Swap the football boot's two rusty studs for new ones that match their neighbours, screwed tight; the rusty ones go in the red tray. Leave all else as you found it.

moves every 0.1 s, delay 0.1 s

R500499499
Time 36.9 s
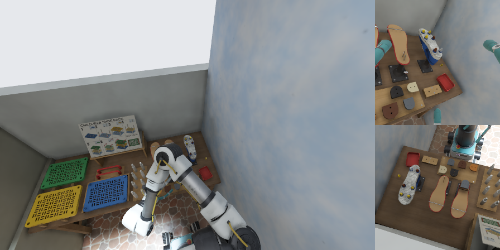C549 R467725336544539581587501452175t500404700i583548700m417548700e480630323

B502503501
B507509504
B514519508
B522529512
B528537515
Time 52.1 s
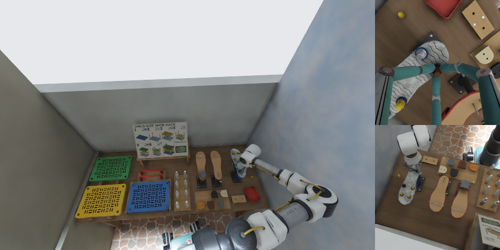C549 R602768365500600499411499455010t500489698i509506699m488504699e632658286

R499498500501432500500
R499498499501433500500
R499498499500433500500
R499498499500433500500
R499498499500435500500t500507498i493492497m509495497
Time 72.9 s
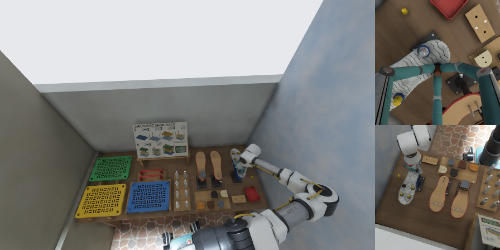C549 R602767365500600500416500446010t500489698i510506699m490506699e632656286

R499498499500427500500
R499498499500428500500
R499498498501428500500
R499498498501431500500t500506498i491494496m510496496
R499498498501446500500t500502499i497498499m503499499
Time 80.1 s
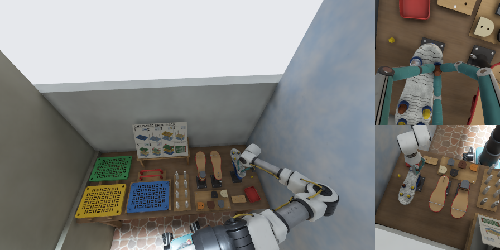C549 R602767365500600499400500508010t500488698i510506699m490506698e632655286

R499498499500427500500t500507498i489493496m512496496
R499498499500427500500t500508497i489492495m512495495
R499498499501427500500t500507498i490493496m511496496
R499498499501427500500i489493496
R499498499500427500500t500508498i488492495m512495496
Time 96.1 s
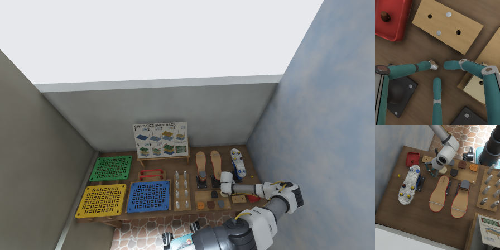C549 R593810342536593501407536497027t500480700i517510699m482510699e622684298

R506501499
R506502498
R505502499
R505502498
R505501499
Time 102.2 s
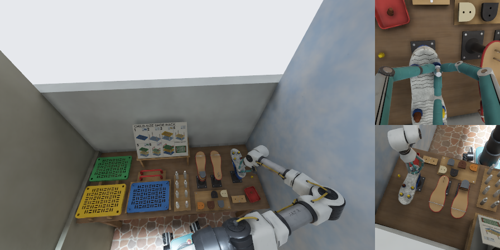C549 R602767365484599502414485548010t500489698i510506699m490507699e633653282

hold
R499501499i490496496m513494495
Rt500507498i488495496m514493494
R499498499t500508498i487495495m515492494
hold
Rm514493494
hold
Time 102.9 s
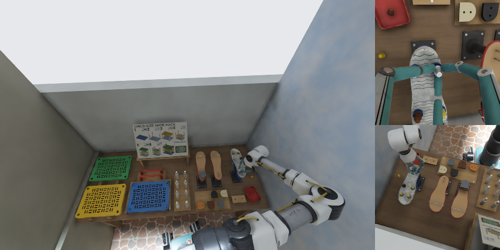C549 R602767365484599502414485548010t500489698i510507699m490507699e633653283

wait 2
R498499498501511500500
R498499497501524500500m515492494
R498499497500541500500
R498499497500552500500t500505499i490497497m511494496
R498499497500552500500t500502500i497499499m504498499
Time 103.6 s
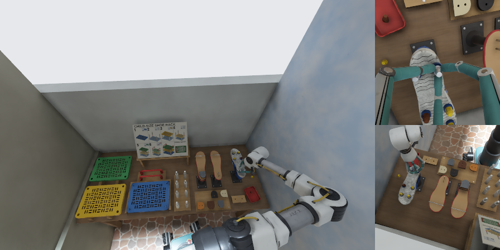C549 R602767365485599506427485566010t500490698i510507699m491507699e633651281

R498498497501543500500t500499500i500501500m499500500
R498499498501527501500t500499500i501501500m499500500
Rt500498500i501501500m498500500
Rt500498500i501501500m498501500
R499499499500501500500t500496500i503502500m497502500
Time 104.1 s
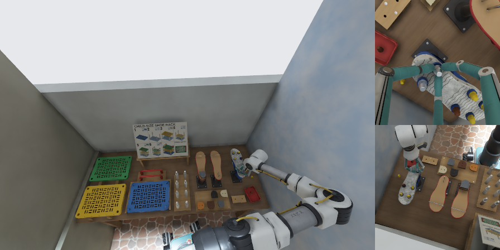C549 R602767365490599513472485595014t500487699i513507699m489508699e634648279

Ri502502500
Rm498501500
R499498498500495499500t500498500i501500500m498500500
R499498498501487498500m498500500
R498498499502472496500t500498500i502500500m498500500
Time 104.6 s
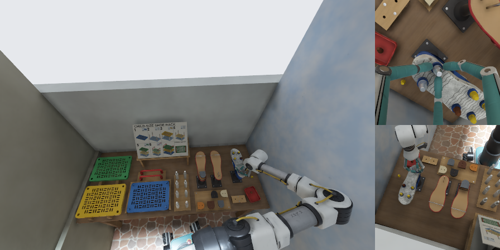C549 R602767365490599513472485595022t500483699i515509699m485510699e634648279

R498497499502456493500
R498497499503444492500
R499497500503437491500
R499497499503435492500
R499497499502434492500
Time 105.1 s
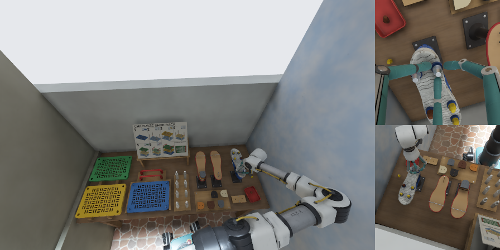C549 R602766364492599510421487560025t500481699i517509699m484510699e634649280

R498497499502434492500
R498498499502434492500
R498498500502434493500
R499498500501435494500
R499498500500435494500
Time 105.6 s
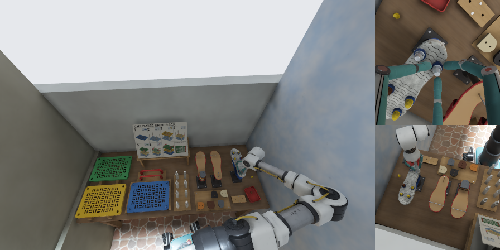C549 R602766364495600507405497469025t500481699i517509699m483510699e633651282

R499499499500434495500
R498499499500434495500
R498500499499434496500
R498499499499434496500
R498499500499434497500
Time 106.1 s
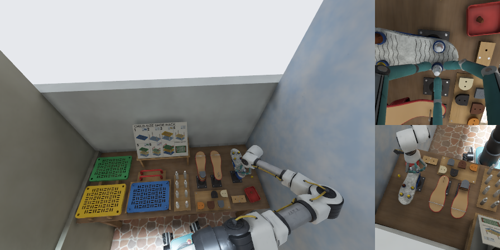C549 R602766364498600503471502404025t500481699i517509699m483510699e632653284

R499499499499443498500t500504500i496498500m504497500
R499499499499459498500t500508500
R499499499499477499500t500503500i496498500m504497500
Rt500503500i496498500m504498500
R499499499500496500500t500498500i496498500
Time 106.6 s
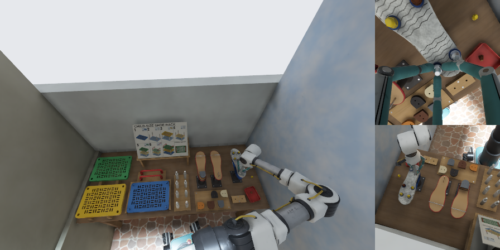C549 R602766365500600500543500410016t500486699i513507699m487507699e632656285

Rt500504499i496498498m504498498
Rt500508498i492495496m509495496
Rt500509497i490494495m511494495
Ri490494496
hold
Ri490494496
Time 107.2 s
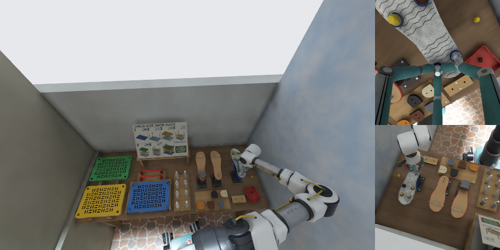C549 R602767365500600500546500411010t500488698i510506698m490506699e632656285

hold
Rt500508498i489494496m511493496
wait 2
R500498499500513500500t500508497i488494495m512493495
R500498499500528500500
R499498499500547500500
R499498498500560500500
R499498498500568500500
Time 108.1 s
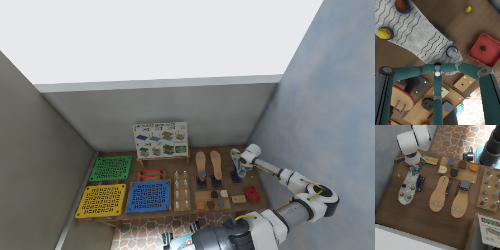C549 R602767365500600500513500401010t500489698i510506698m491506699e632656285

R499498498500571500500
R499498498500572499500
R499498498500572499500
R499498499500572500500
R500498499500572500500
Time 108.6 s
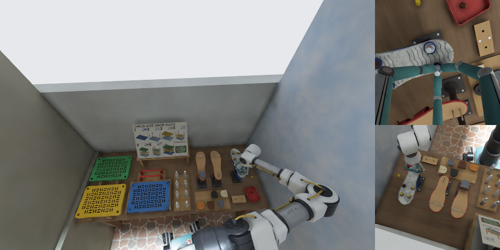C549 R602767364500600500421500438010t500488698i510506698m490506699e632656285

R500498498500573500500
R499498498500573500500
R499498498500573500500
R499498498500572500500
R499498498500572500500
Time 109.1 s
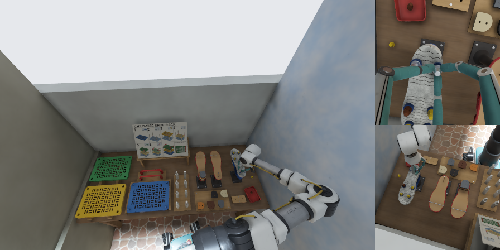C549 R602767364500600500408500539010t500489698i510506698m491506699e632656285

R499498498500572500500
R499498498500573500500
R499498499500573500500
R499498499500573500500
R499498499500572500500
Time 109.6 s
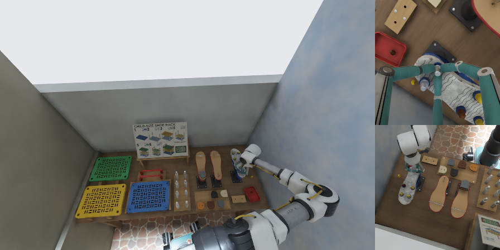C549 R602767364500600500488500599010t500489698i510506698m491506699e632656285

R499498498500572500500i488495496
R499498498500572500500
R499498498500573500500
R499498499500573500500
R499498499500573500500
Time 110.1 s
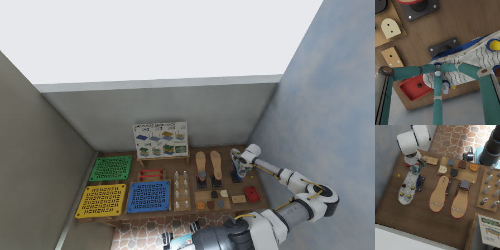C549 R602767364500600500581501559010t500489698i510506699m491506699e632656286

R499498499500569499500t500506498i491496497m509494497
R499498499500553499500t500502499i497499499m503498499
R499498499501534499500t500499500i501500500m499500500
R499498499501517500500t500499500i501501500m499501500
Rt500499500i501501500m499501500
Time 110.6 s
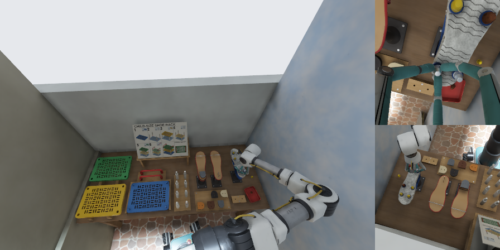C549 R602767365500600500599500483013t500487698i512506699m489507699e632656286

Rt500498500i502502500m498501500
Rt500497500i503502500m497501500
Rm496501500
Rt500497500i502501500m497501500
R499498498500493500500t500498500i502501500m498501500
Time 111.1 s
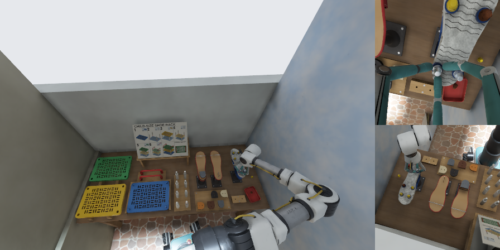C549 R602767365500600500598500480021t500484698i515509699m485509699e632655286

R499497498500481500500t500498501
R499496499500465500500i501500501m499500500
R499496499500449500500
R499496499500438500500
R499497498500433500500
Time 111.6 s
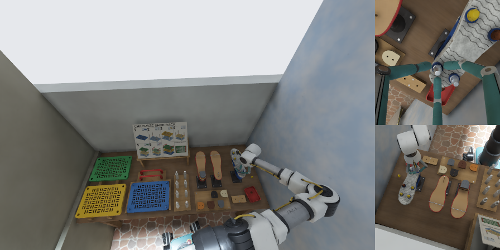C549 R602766365500600500597500523025t500481699i517510700m484509699e632655286

R499498498500431500500
R499499498500430500500
R500499499500430500500
R499498499500430500500
R499498499500430500500
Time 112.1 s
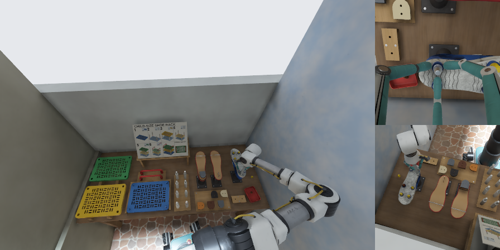C549 R602766365500600500533500595025t500481699i517509700m484509699e632655285

R499498499500430500500
R499499499500430500500
R499499499500430500500
R499499498500430500500
R499498498501430500500
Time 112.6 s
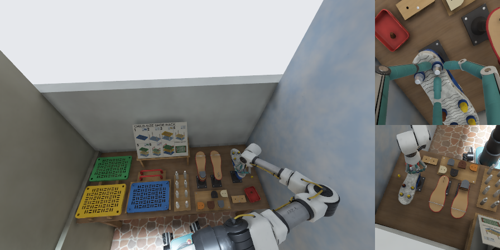C549 R602766365500600500436500577025t500481699i517509700m484509699e632655286

R499498498501430500500
R499498499500430500500
R499499499500430500500
R499500499500430500500
R499501499500430500500
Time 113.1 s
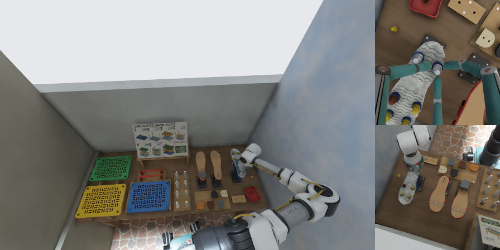C549 R602766365500600500401500486025t500481699i517509700m484509699e632655286

R500501499501430500500
R499501499500439500500t500505500i495497500m504498500
R499500498500457500500
R499499498500476499500t500505500i495497500m504498500
Rt500504500i496498500m504498500
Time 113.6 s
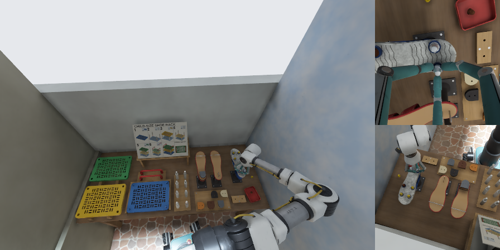C549 R602767365500600499446499416016t500486699i512507700m487508699e632656286

R499499499501496500500t500503499i495498498m503498499
R499499499t500507498i490494496m508495497
Rt500507497i490494495m509495496
Ri490494496
R499498499500502500500t500507498m509495497
R499498499500513500500t500507498i490493496
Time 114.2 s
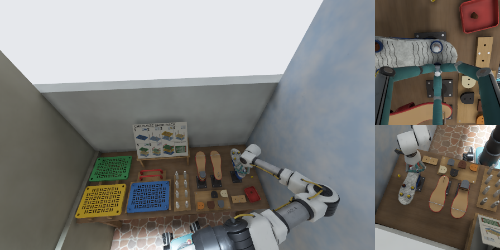C549 R602767365500600500451500413010t500489699i510506699m490506699e632655286

R499498499500527500500
R499498499500546500500
R499498499500560500500i488494495m509493496
R499498499500568500500t500508497
R499498499500571500500
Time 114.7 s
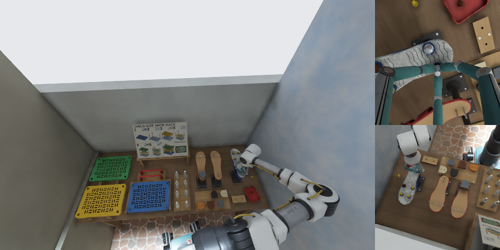C549 R602767365500600500418500443010t500489699i510505699m490507699e632655286

R499498499500572500500i487494495
R499498499500573500500t500509497i486494495m510492496
R499498499500573500500
R499498499500573500500i485493494m511492495
R499498499500573500500
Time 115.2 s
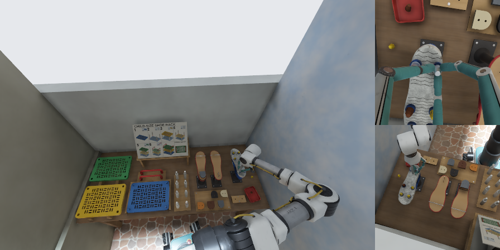C549 R602767365500600500409500543010t500489699i510505699m491506699e632655286

R499498499500573500500
R499498499500573500500
R499498499500573500500
R499498499500573500500
R499498498500573500500
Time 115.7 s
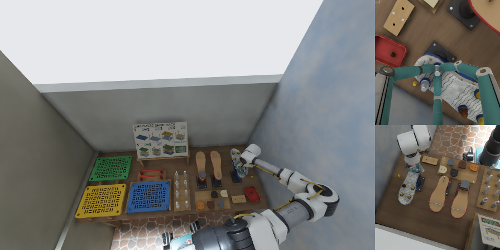C549 R602767365500600500493500600010t500488699i510505699m490506699e632655286

R499498498500573500500
R499498498500572500500
R499498499500572500500i486494495m510491496
R499498499500573500500
R499498499500573500500
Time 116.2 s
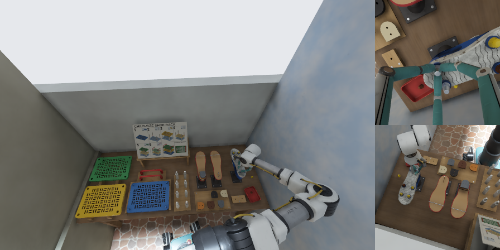C549 R602767365500600500584500555010t500489699i510505699m490506699e632655286

R499498498500570500500t500507497i490495496m508494496
R499498498500554499500t500502499i497498499m503498499
R499498498500535499500t500499500i501500500m500501500
R499498499500517500500t500499500i501501500m499501500
Rt500498500i501501500m498500500
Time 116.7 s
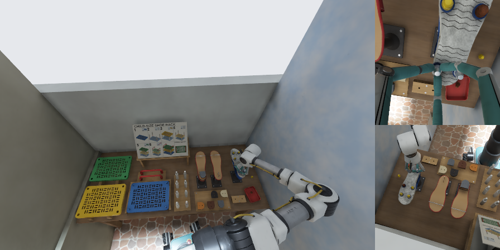C549 R602767365500600500595500469012t500487699i511505700m490507699e632655286

Rt500498500i501502500m498500500
Rt500496500i504503500m496502500
Rt500496500i504503500m496502500
R499499498i503502500
R499498498500493500500t500498501
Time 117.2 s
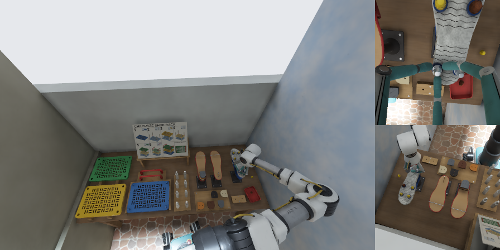C549 R602767365500600500593500464022t500482699i515509700m485509699e632655286

R499497498500481500500
R499496499500463500500
R499496499501447500500
R499497499501435500500
R499497498500430500500
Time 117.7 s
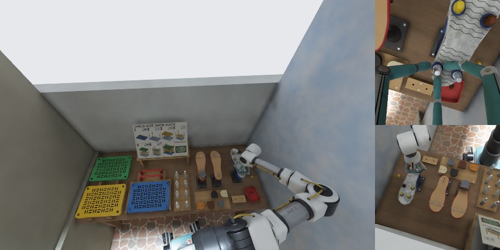C549 R602766365500600500600500498025t500480700i516509700m484509699e632655286

R499498498500428499500
R499498499500428499500
R499499499500427500500
R499499499500427500500
R499499498500427500500
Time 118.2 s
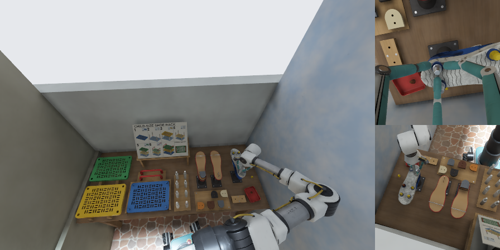C549 R602766365500600500552500585025t500480700i516509700m484509699e632655286

R499498499500428500500
R499498499500428500500
R500498499500428500500
R500499498500427500500
R500498498500427500500
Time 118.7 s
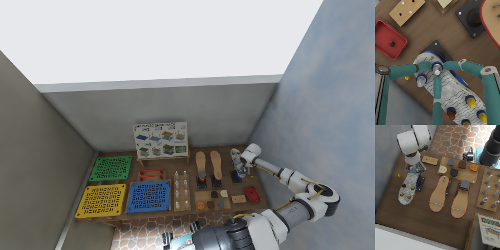C549 R602766365500600500451500587025t500480700i516509700m484509699e632655286

R499499498500427500500
R499498499500427500500
R499499499500427500500
R499499499500427500500
R499499499500428500500
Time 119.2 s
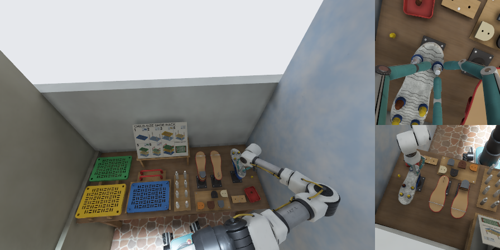C549 R602766365500600500400500499025t500480700i516509700m484509699e632654286

R499498499501428500500
R499498499501427500500
R499499498501427500500
R499501498500427500500
R499502499500428500500
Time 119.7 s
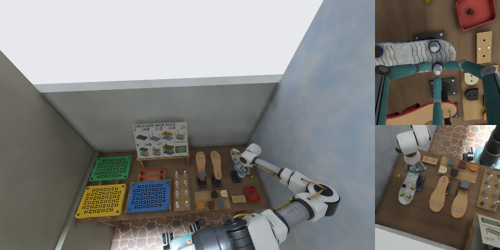C549 R602766365500600500452500412025t500480700i516509700m484509699e632654286

R499501499500438500500t500506500i495497500m504498500
R499500499500456500500
R499499498501475500500t500506500i495497500m504498500
R499499498501488500500t500504500i497498500m504498500
Rt500504499i496498499m503498499
